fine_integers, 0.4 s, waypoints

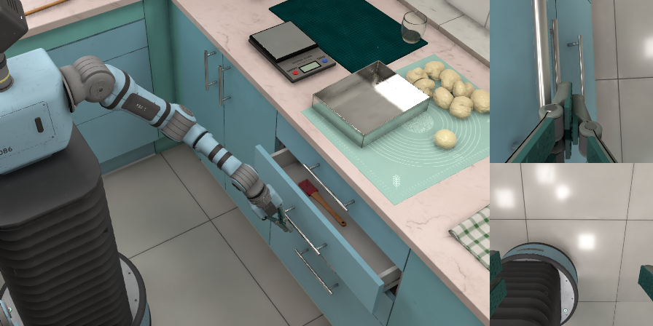R 454 -213 140, 0 0 -100, 0 -100 0, 120. L 354 601 19, 32 41 -85, -5 -89 -45, 0. Camera 1342 -170 1614, -58 37 -73, 53 85 1
45415,-21269,14022,-31403,2,-19,11996,35356,60102,1893,-26479,1697,-4243,0

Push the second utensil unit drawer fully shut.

45434,-21203,14023,-31418,2,-6,11999,35310,67350,2052,-25422,2175,-4187,0
